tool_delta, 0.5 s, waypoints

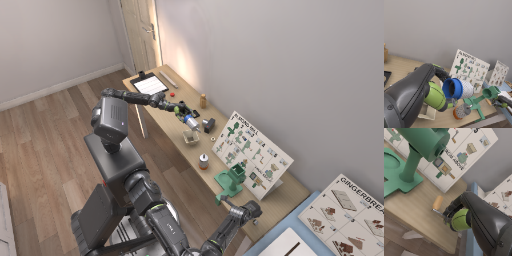R 275 1106 420, 10 99 0, 77 -8 64, 0, tips 10 39 124, 19 53 125, 2 54 124, -10 43 56, -22 42 51. L -28 936 909, 54 37 -75, -81 -1 -59, 45, tips 15 -15 124, 23 -77 125, 6 -74 125, -10 -43 56, -22 -42 51. Base. Camera 1166, 0 75 67, 100 0 0

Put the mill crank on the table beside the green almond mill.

R504499534498505511500t506531486i500485493m503485492r500500500l501499501 L500500500500500500485t501467491i499518496m500516496r500501500l501500500 B500500500
